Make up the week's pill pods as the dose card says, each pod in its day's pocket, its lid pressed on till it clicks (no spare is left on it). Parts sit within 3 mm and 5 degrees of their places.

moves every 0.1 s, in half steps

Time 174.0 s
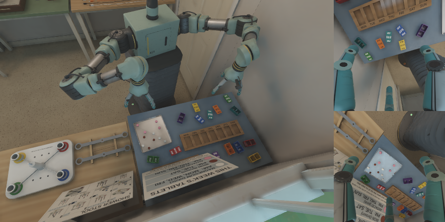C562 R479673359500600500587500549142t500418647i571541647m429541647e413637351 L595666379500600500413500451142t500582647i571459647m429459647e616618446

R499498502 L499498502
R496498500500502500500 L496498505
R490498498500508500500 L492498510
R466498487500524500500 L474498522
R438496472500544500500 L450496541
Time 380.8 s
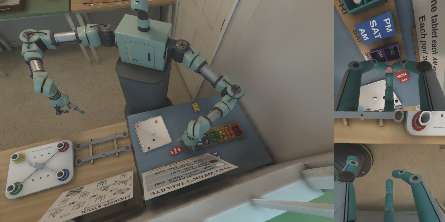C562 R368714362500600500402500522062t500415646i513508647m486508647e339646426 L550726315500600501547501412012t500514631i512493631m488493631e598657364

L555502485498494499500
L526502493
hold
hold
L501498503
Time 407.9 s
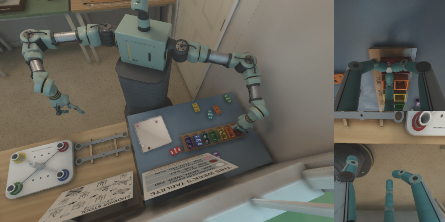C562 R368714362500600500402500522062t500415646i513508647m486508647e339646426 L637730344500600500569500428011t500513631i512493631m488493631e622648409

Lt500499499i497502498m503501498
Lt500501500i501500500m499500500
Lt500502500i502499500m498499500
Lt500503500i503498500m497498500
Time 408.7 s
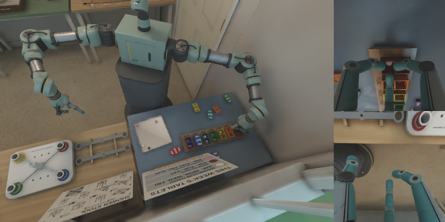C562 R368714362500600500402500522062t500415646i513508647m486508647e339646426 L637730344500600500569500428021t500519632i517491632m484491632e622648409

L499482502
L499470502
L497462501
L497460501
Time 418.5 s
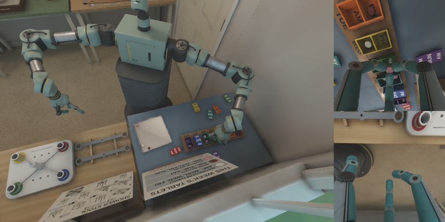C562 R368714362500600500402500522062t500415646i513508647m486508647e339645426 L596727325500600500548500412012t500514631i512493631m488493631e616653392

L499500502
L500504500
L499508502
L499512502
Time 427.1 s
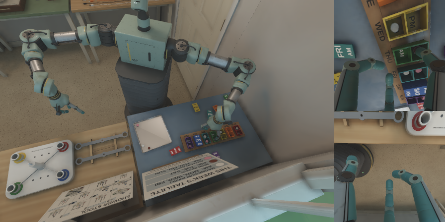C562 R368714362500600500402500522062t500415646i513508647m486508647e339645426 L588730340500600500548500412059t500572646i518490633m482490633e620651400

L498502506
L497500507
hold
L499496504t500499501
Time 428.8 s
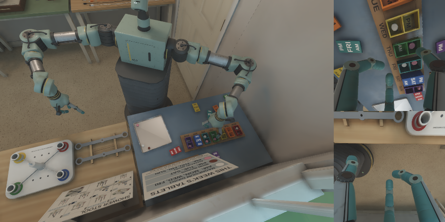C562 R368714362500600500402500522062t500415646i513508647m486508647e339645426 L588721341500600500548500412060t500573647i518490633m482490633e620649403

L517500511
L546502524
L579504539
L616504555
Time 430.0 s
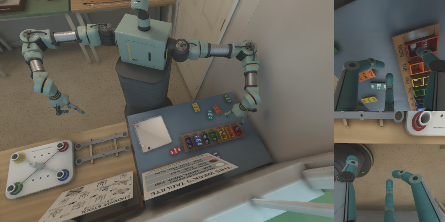C562 R368714362500600500402500522062t500415646i513508647m486508647e339645426 L629725360499600500548500412060t500573647i518490633m482490633e623641426

L502520505
L499526502
L499524502
L499520502
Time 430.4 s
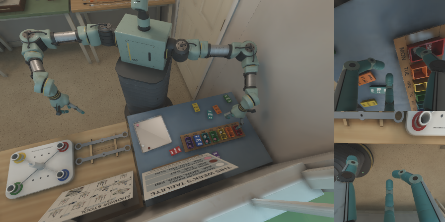C562 R368714362500600500402500522062t500415646i513508647m486508647e339645426 L629728361500600500548500412060t500573647i518490633m482490633e624642425

L499512502
L496506500
L492500499
L489500500t500499500
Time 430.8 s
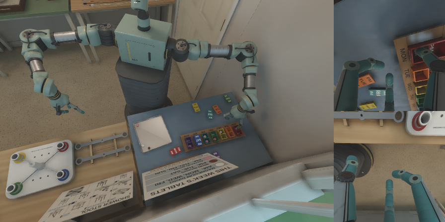C562 R368714362500600500402500522062t500415646i513508647m486508647e339645426 L629730360500600500548500412060t500574647i518490633m482490633e624643425

L490500498
L492498499t500497500
L496494500
L497488503t500497501
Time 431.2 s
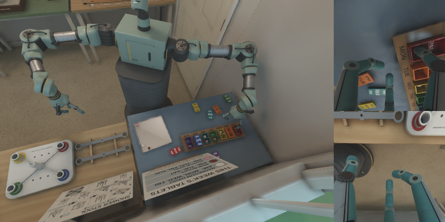C562 R368714362500600500402500522062t500415646i513508647m486508647e339645426 L627730360500600499548500412059t500572646i518490633m482490633e624643425

L499480504
L499468504t500501500
L499458502t500502500
L499454502e500498511
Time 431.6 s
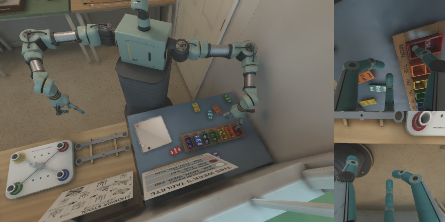C562 R368714362500600500402500522062t500415646i513508647m486508647e339645426 L627726360500600500548500412059t500571647i518490633m482490633e623641426

L499460502
L499472502
hold
hold
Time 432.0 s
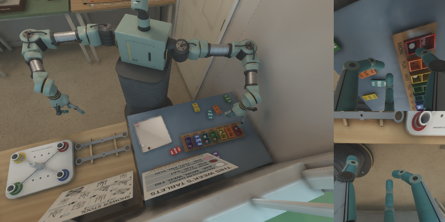C562 R368714362500600500402500522062t500415646i513508647m486508647e339645426 L627722360500600500548500412059t500572647i518490633m482490633e623641427

hold
hold
L493498495
L483500487
L463504469
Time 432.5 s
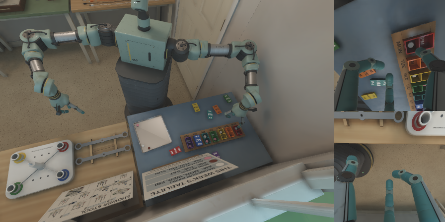C562 R368714362500600500402500522062t500415646i513508647m486508647e339645426 L626722359500600500548500412059t500572647i518490633m482490633e623641427

L446510451
L438512444
L443512448
L462508466
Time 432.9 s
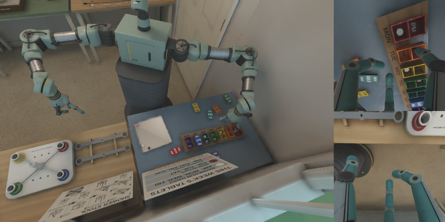C562 R368714362500600500402500522062t500415646i513508647m486508647e339645426 L617724350500600500548500412059t500572647i518490633m482490633e623644419

L479506483
L491512496
L497520501
L499526502
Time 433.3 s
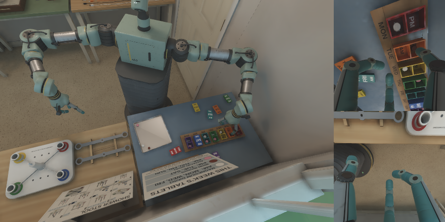C562 R368714362500600500402500522062t500415646i513508647m486508647e339645426 L616726349500600500548500412059t500572647i518490633m482490633e623645416

L499526502
L499520502
L499512502
L500506500
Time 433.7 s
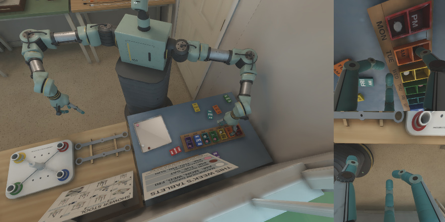C562 R368714362500600500402500522062t500415646i513508647m486508647e339645426 L616730349500600500548500412059t500572647i518490633m482490633e623646414

L501502498
L501500496t500501499
hold
L503496499t500501499
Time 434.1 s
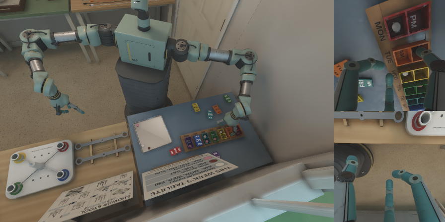C562 R368714362500600500402500522062t500415646i513508647m486508647e339645426 L616730348500600500548500412060t500573646i518490633m482490633e623646414

L502494501t500501499
L499486502t500500499
L499480502t500499501
L499466502t500499501
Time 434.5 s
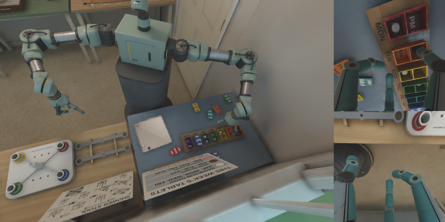C562 R368714362500600500402500522062t500415646i513508647m486508647e339645426 L616729348500600500548500412060t500573646i518490633m482490633e623646414

L499456502
L499454502
L499460502
L499474502
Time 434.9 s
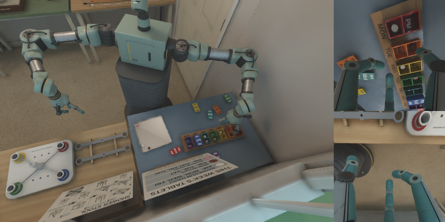C562 R368714362500600500402500522062t500415646i513508647m486508647e339645426 L616722348500600500548500412059t500573646i518490633m482490633e623644416

L499484502
hold
hold
hold
L499494502
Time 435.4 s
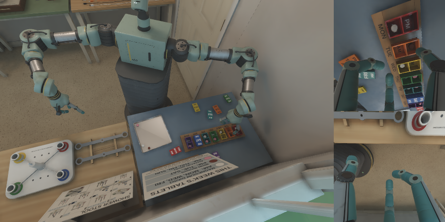C562 R368714362500600500402500522062t500415646i513508647m486508647e339645426 L616721348500600500548500412059t500573646i518490633m482490633e623644416

L497490501
L490486498
L476484495
L443488487
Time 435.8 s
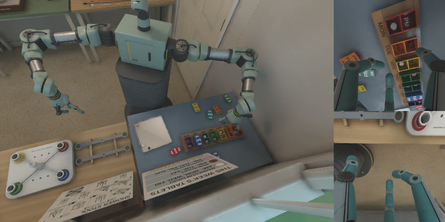C562 R368714362500600500402500522062t500415646i513508647m486508647e339645426 L614720347500600500548500412059t500573646i518490633m482490633e623644416

L406492477
L367496466
L342496461
L327496455
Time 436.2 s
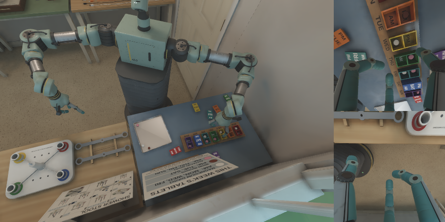C562 R368714362500600500402500522062t500415646i513508647m486508647e339645426 L597719343500600500548500412059t500573646i518490633m482490633e622647407

L318496454
L317498454e447542364
L318498454e430542358
L330496457e424532364
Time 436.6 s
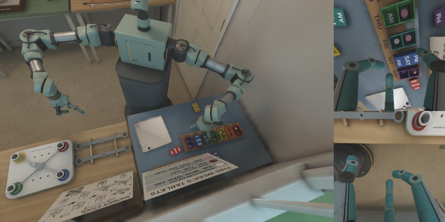C562 R368714362500600500402500522062t500415646i513508647m486508647e339645426 L569719334500600500548500412059t500573646i518490633m482490633e615654388

L345496462500500500500e422530378
L382500472
L419504482
L457516490
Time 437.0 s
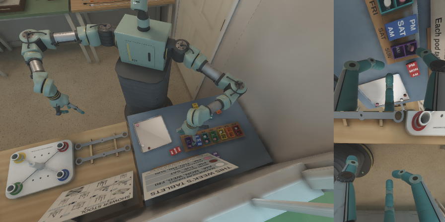C562 R368714362500600500402500522062t500415646i513508647m486508647e339646426 L547720328500600500548500413059t500573646i518490633m482490633e604658371

L480526497
L493528502
L499524502
L499520502
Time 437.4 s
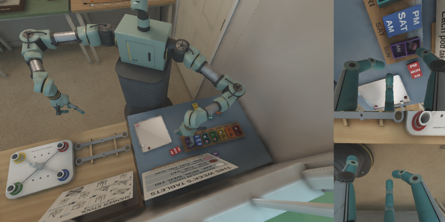C562 R368714362500600500402500522062t500415646i513508647m486508647e339645426 L545724328500600500548500413059t500573646i518490633m482490633e602660369

L499520502
L499520502
L501518503
L502510505
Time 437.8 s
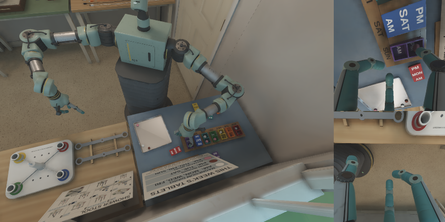C562 R368714362500600500402500522062t500415646i513508647m486508647e339645426 L545728328500600500548500412059t500573646i518490633m482490633e602662369

L502506507
L502502511
L502502511t500499501
L503504514t500498501
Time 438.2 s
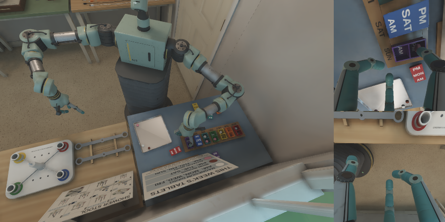C562 R368714362500600500402500522062t500415646i513508647m486508647e339645426 L545728329500600499548499412061t500575646i518490633m482490633e602662370

L502504516t500496502
L503504514t500494502
L504502512t500491502
L503496508t500490501
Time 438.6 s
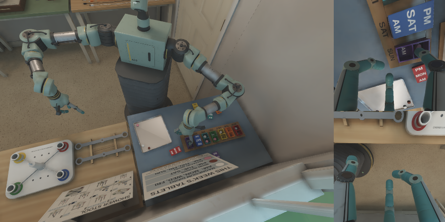C562 R368714362500600500402500522062t500415646i513508647m486508647e339646426 L545729331501600499548499412057t500569648i518490633m482490633e603662371

L501488503t500496500
L500474500t500502499
L499466497t500507498
L499462497t500508498
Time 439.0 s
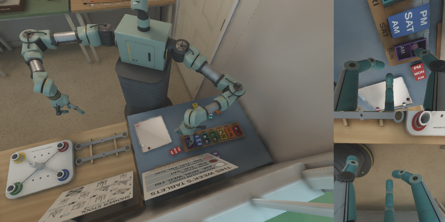C562 R368714362500600500402500522062t500415646i513508647m486508647e339646426 L545725331500600500548500412059t500572646i518490633m482490633e603661371

L500466500t500504500
L500476500t500500501
hold
Lt500499500
